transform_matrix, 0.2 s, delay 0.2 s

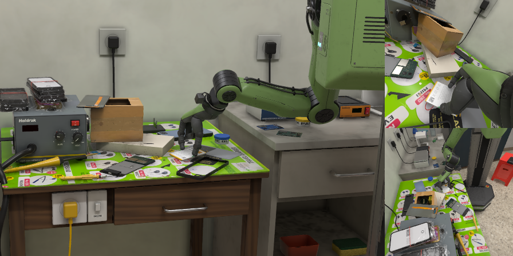R 396 -346 24, 12 7 -99, 54 -84 0, 29, tips 15 17 125, 15 77 125, 6 45 63, -10 43 56. Camera 461 1363 527, -4 -97 -25, -100 3 3
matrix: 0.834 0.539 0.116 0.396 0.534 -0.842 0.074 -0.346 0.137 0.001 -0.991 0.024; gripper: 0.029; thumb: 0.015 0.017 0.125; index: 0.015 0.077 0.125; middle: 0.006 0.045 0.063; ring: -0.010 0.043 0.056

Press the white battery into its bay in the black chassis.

matrix: 0.801 0.584 0.129 0.417 0.575 -0.812 0.100 -0.319 0.163 -0.006 -0.987 0.053; gripper: 0.014; thumb: 0.015 0.028 0.123; index: 0.016 0.065 0.123
